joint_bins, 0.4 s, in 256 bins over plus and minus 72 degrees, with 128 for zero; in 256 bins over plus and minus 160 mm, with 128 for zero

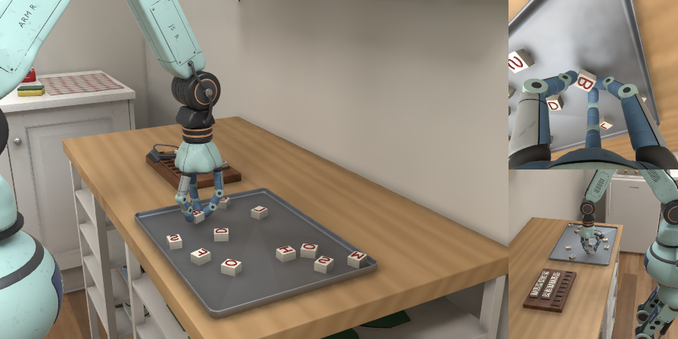R joints -8 26 123 -1 26 -22, 396 54 913, -1 0 -100, 86 50 -1, 22, tips 0 -35 147, 9 5 147, -10 5 148. Torso joints 310. Base. Camera 1 -952 1377, 43 84 -33, 89 -46 -1

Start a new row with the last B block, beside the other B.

122 121 125 127 139 105 12 128 128 128 128 128 128 128 128 128 128 128 128 128
